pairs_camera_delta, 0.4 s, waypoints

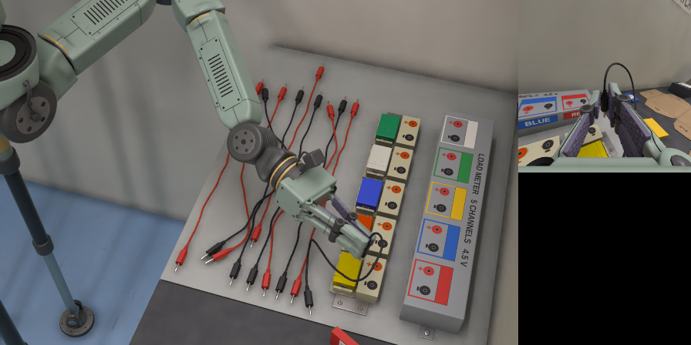R 158 104 1139, 69 62 -39, -70 42 -58, 12. Base. Camera 1084, -1 -64 -77

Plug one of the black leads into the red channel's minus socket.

position x=+45 y=+25 z=-1 rotation rx=+7.7 ry=-12.1 rz=-25.4 grip=-2 | base forward=+0 left=+0 turn_left=+0.0
